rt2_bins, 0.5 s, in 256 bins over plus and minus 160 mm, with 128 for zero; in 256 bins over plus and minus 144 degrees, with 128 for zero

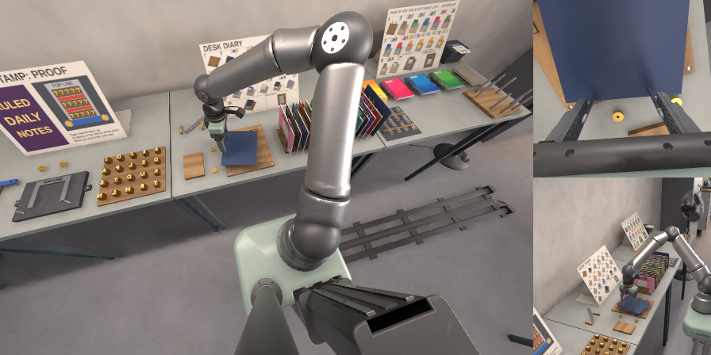R 490 169 92, 0 1 -100, -96 27 0, 84. Base. Head -16 62. Camera -6 132 652, 45 -13 -89, -27 -96 0

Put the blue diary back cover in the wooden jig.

0 125 114 120 128 128 138 95 128 128 128 128 128
